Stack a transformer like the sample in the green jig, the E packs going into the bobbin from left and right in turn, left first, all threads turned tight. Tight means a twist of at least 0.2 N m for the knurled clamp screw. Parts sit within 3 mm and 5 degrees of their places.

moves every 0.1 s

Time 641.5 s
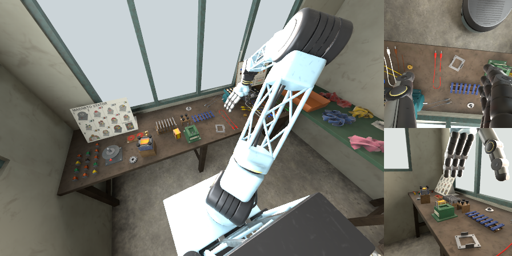C549 R593653440500600500409500459153t500408676i530590678m500590678r470590678e577525341

hold
Ri500503499r500503499
Ri500513494r500513494
Ri500520490r500520490
Ri500528482r500528482
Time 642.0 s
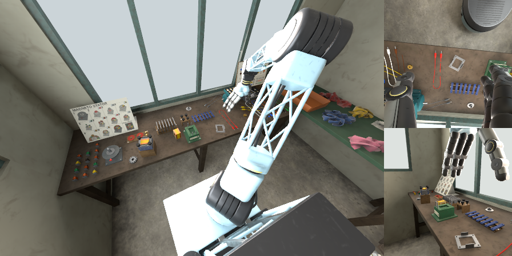C549 R593653440500600500409500459153t500408676i530601674m500590678r470601674e577525341

Ri500522485r500522485
Ri500515489r500515489
Ri500508494r500508494
hold
hold
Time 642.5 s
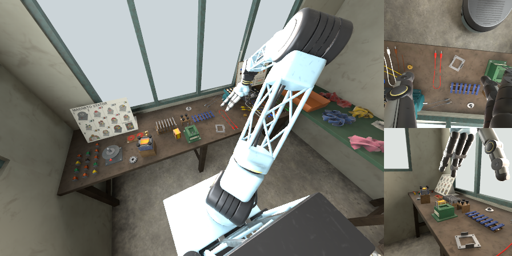C549 R593653440500600500409500459153t500407676i530624658m500590678r470624658e577525341

R496501499500498500500t500504500m500497500
R489503498500496500500t500507500m500493500
R478506497500492500500t500510500m500490500
R466510495500487500500t500511500m500489500
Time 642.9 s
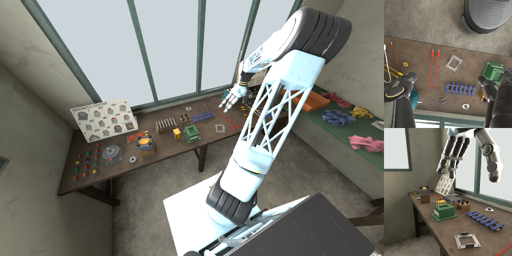C549 R586655439500600500413500451143t500416676i530623658m500581679r470623658e576525341

R456513494500483500500t500510499m500490499
R451514493500481500500t500508499m500490499
R448515493500480500500t500507499m500490499
R447516492500479500500t500506500m500489500
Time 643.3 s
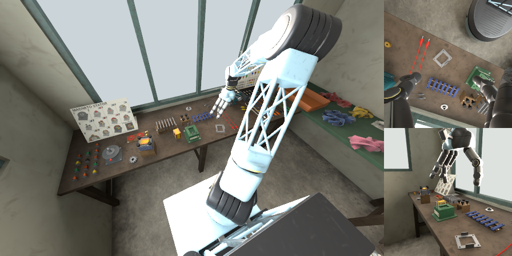C549 R566661436500600500430500429120t500425676i530623658m500568678r470623658e571524342

R446516492500479500500t500507500m500489500
R446516492500479500500t500507500m500488500
R447515493500479501500t500508500m500488500
R449515493499480501500t500509500m500494500
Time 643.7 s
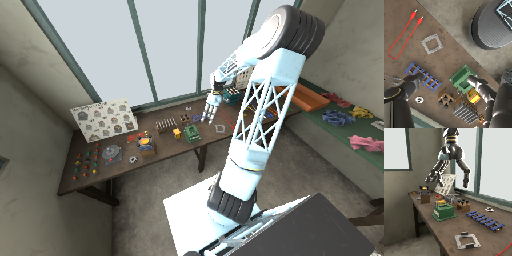C549 R543668433500600500455500411099t500433676i530623658m500555678r470623658e566525346

R449515493500480500500t500509500m500494500
R449515493500480500500t500509500m500496500
R447515492500480500500t500509500
R448516492500480501500t500509500
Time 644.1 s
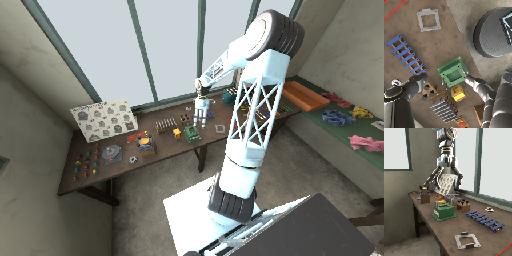C549 R521674430501600500483500401085t500443676i530623658m500550678r470623658e560527352

R446516492500479501500t500503500i500500499m500489499r500500499
R446515492500479500500t500498500i500501499m500499500r500501499
R447515493500480500500t500499500
R448515493500480501500t500504500
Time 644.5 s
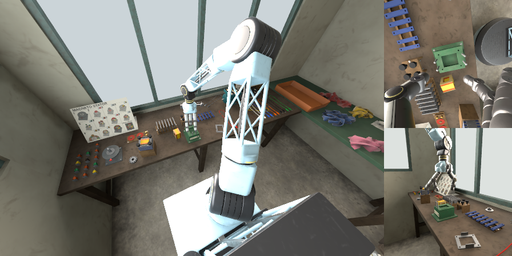C549 R499681427501600500514500401081t500444676i530622660m500548678r470622660e552532359

R450516492500480501500i500504496r500504496
R450516492500480500500t500504500
R454518494500482500500
R462522495500486501500i500504496r500504496
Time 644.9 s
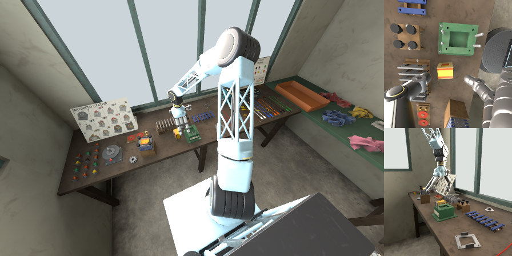C549 R479688424501600499540499409078t500448676i530621660m500549678r470621660e543539368

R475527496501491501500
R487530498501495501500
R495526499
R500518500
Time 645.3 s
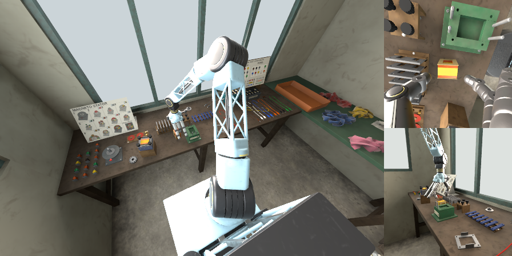C549 R473700423500600500546500411078t500448676i530621660m500549678r470621660e538547374

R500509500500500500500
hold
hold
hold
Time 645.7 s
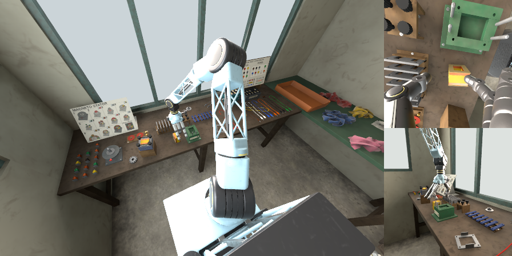C549 R473701423500600500546499411078t500448676i530621660m500549678r470621660e537548375

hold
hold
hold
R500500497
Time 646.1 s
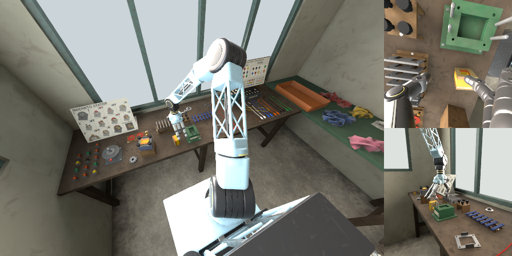C549 R473701423500600500546500411078t500448676i530621660m500549678r470621660e537548375

R500500492
R499500486
R499499480501501500500
R498499477
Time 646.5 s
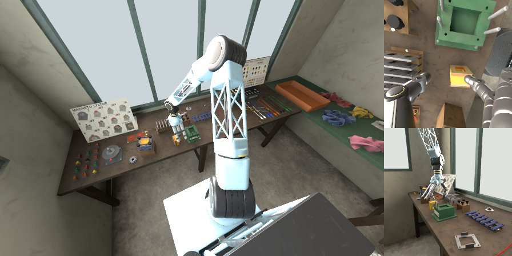C549 R473701417500600501546500411078t500448676i530621660m500549678r470621660e536546373

R498499477500501500500
R499500482
R500500489
R500499495
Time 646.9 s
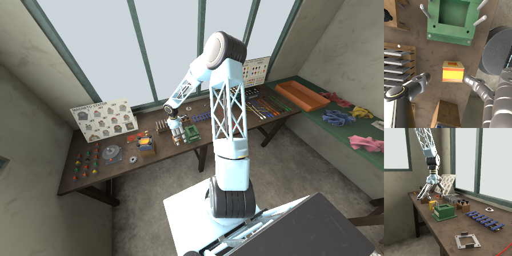C549 R472701410500600500545500411078t500448676i530621660m500549678r470621660e534542370

hold
R500500500
hold
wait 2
R500502496
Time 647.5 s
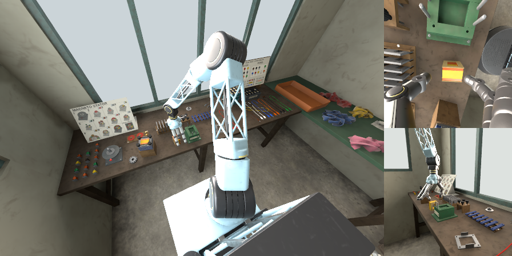C549 R472701410500600500545500411078t500448676i530621660m500549678r470621660e534542370

R500506492
R500511489500501500500
R501516490
R501519493
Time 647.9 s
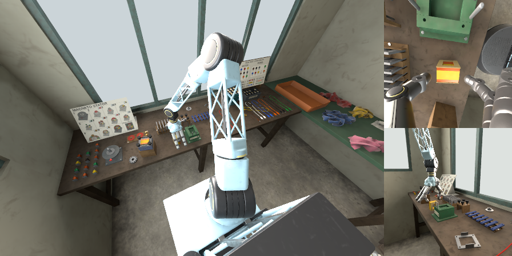C549 R472707406500600500544500410078t500448676i530621660m500549678r470621660e531543371

R500519497
R500515500
R500510500
R500505500
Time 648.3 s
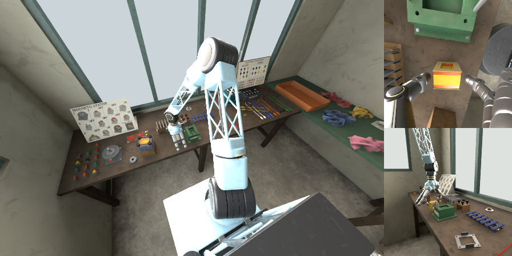C549 R473713406500600500544500410078t500448676i530621660m500549678r470621660e529547374

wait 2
Rt500502500i500503497m500498500r500503497
Rt500505500m500495500
Rt500508500m500491500
Rt500511500m500489500
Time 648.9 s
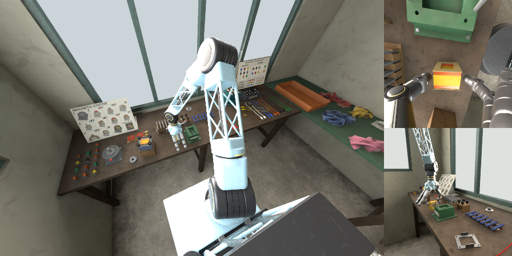C549 R472713406500600500544500410071t500451676i530621661m500545678r470621661e528547374

Rt500512500m500488500
Rt500503500m500496500
Rt500509498i500502499m500487497r500501499
Rt500518495i500498502m500473492r500498502
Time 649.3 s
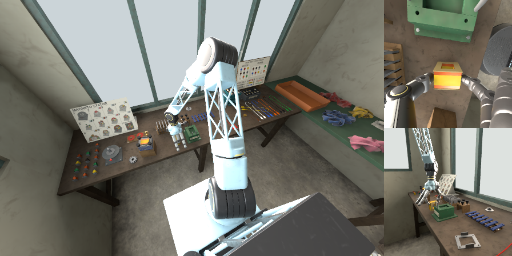C549 R472713406500600500544500410059t500456676i530621661m500538678r470620661e528547374

Rt500524493i500494505m500465488r500494504
Rt500523494i500492506r500493505
Rt500526493i500492506m500463488r500493505
Ri500493505r500492505
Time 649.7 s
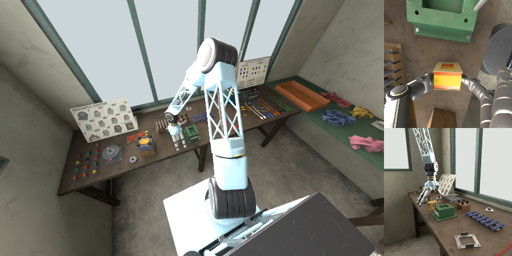C549 R472713406500600500544500410056t500458676i530613666m500537677r470613666e528547374

Ri500492505r500492505
Rr500492505
Ri500495503r500492505
Ri500494503r500493504
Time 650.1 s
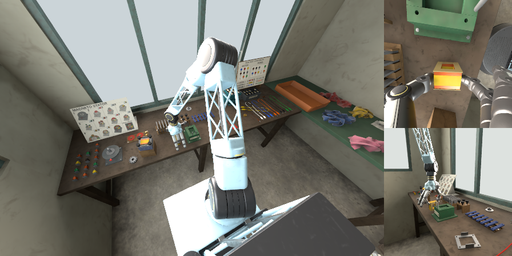C549 R472713406500600500544500410056t500458676i530606671m500537677r470604672e528547374

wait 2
Ri500495502r500498501
hold
Ri500495502
hold
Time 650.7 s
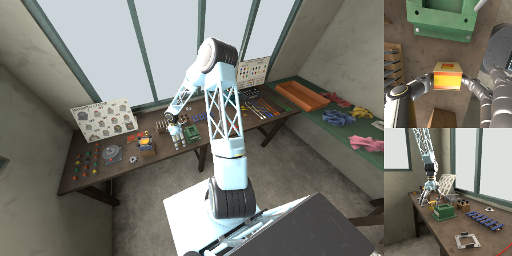C549 R472713406500600500544500410056t500458676i530597675m500537677r470598675e528547374

hold
R500496500
R500492500
R500483500
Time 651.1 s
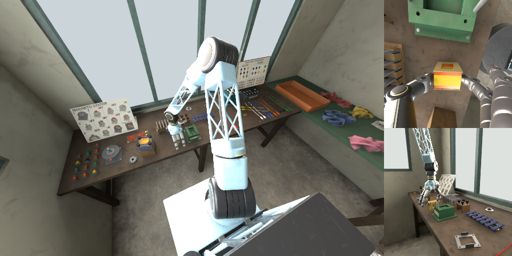C549 R473711406500600500544500410056t500458676i530596676m500537678r470598675e529546373

R501472499
R500459499
R500451500
R500448501500502500500
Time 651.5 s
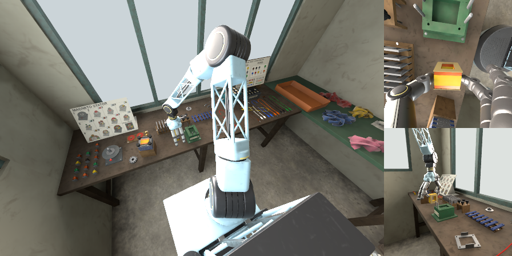C549 R473694406500600500544500410056t500458676i530596676m500537678r470598675e534538366

R502450501499505500500
R505460503499513500500
R508473505500522500500
R511487507500530500500
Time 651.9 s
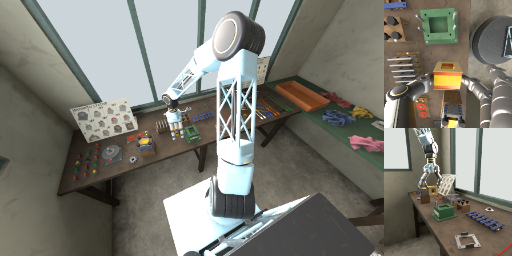C549 R475680407500600500522500402056t500458676i530596676m500537678r470598675e538529356

R512494508500535500500
R514498509500537500500
R514498509500538500500
R514498508500538500500
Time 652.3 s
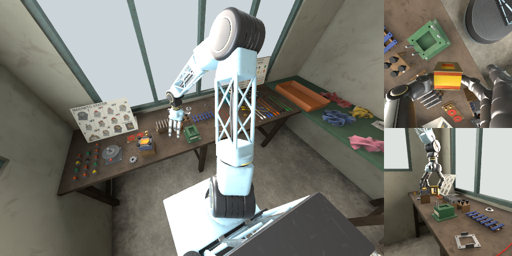C549 R481680411500600500467500406056t500458676i530596676m500537678r470598675e535526353

R515498508500539499500
R515498508500539499500
R515498508501539500500
R514498508501539500500
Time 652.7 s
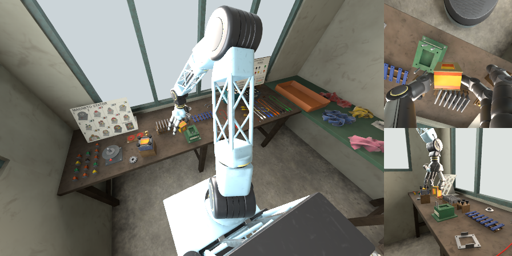C549 R487680414500600500421500439056t500458676i530596676m500537678r470598675e532525351

R514498508500538500500
R513498508500537500500
R514498509500537499500
R514497509500538499500
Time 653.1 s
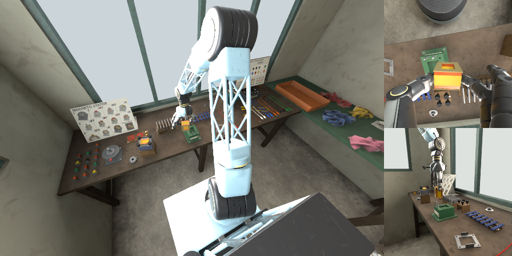C549 R492680417500600500401500484056t500458676i530596676m500537678r470598675e528524349

R514498509500539500500
R515498508501540500500
R515498508501539499500
R514497508500538499500
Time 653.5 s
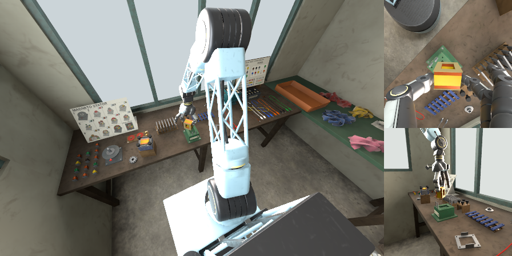C549 R499680422500600500412500547056t500458676i530596676m500537678r470598675e524524349

R513498508500538500500
R514499508501537500500
R513500507501535500500
R511506506500529500500
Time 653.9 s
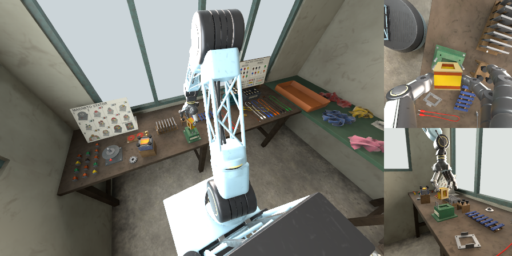C549 R504680425500600500448500586056t500458676i530596676m500537678r470598675e521525349

R509514505500522500500
R505522503500513500500
R501524500
R500519499
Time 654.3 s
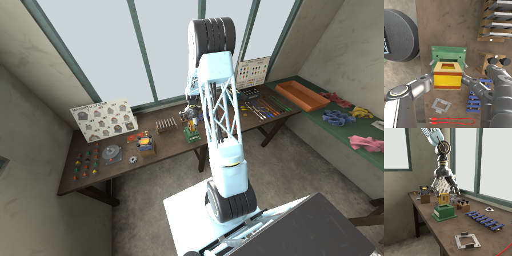C549 R506690426500600500463500593056t500458676i530596676m500537678r470598675e518529354

R500511499
R500504500500500500500
hold
hold
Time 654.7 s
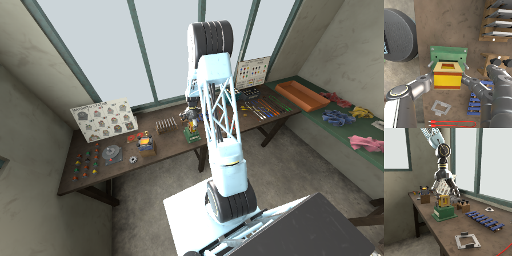C549 R506693426500600500463500593056t500458676i530596676m500537678r470598675e518531356

hold
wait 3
R500498499500501500500
R499499499
R499501499501500500500
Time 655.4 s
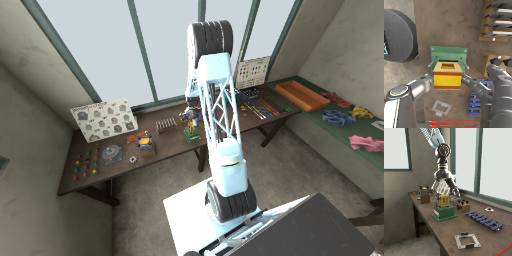C549 R506693426500600500464500593056t500458676i530596676m500537678r470598675e517531356

R498502500
R499502500501500501500
R499503500
R500503499
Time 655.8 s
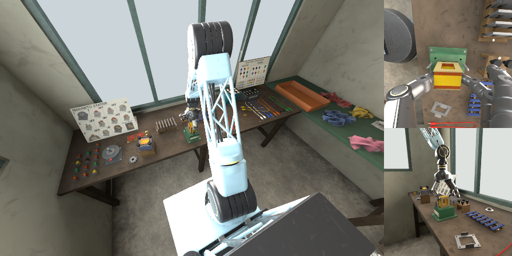C549 R505695426499600501464499593056t500458676i530596676m500537678r470598675e518532357

R499503499
R499503500
R500504500
R500504500
